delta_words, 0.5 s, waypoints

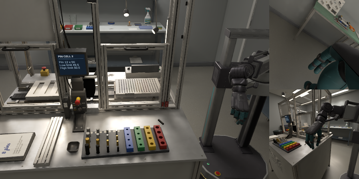R 527 640 862, 0 100 0, -13 0 -99, 25, tips 15 27 122, 24 67 123, 6 68 123, -9 31 78, -18 32 70. Base. Camera 1718, 1 49 87, 100 -2 0

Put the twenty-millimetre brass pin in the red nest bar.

R right 1 tipaway 0 close 1t500500500r500500499l500500501 B570508485
